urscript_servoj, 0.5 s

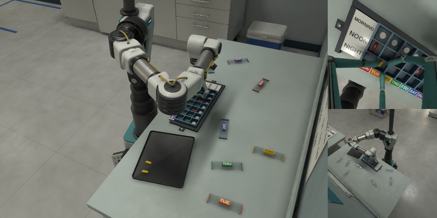R joints 90 44 -89 129 -95 91 4, 346 -93 852, 0 0 -100, -16 -99 0, 29, tips 0 -19 167, 19 10 167, -19 11 167. Torso joints 284. Base. Camera 588 -1121 1744, -28 68 -68, 95 32 -7
servoj([1.5688, 0.7701, -1.5515, 2.2468, -1.6518, 1.5806, 0.0688])
rq_move(213)
set_thumb([0.000, -0.019, 0.167])
set_index([0.019, 0.010, 0.167])
set_middle([-0.019, 0.011, 0.167])
set_torso([0.284])
set_base([0.000, 0.000, 0.0000])

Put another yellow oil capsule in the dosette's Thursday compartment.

servoj([1.6305, 1.0691, -1.5137, 2.3505, -1.5620, 1.6038, -0.1350])
rq_move(215)
set_thumb([0.000, -0.020, 0.168])
set_index([0.018, 0.010, 0.168])
set_middle([-0.018, 0.011, 0.168])
